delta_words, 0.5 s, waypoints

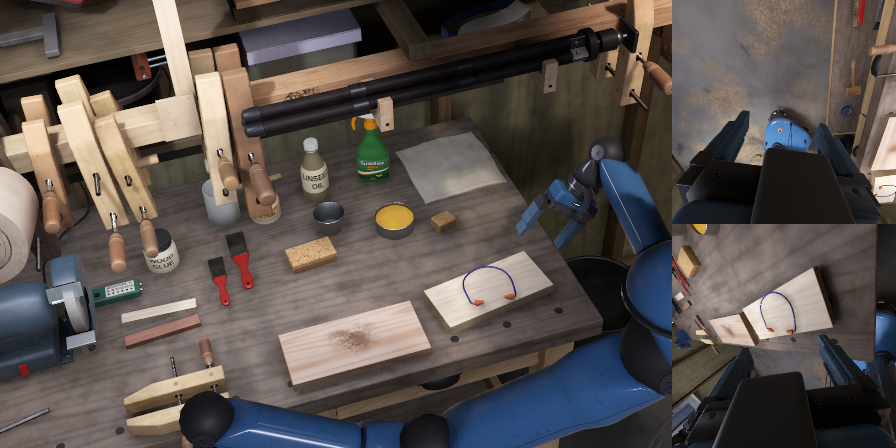R 324 1377 1393, -55 82 -14, 82 57 9, 94. L -262 1264 730, 0 100 0, 2 0 100, 94. Camera 1536, -6 68 73, 100 8 0

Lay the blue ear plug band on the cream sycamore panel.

done
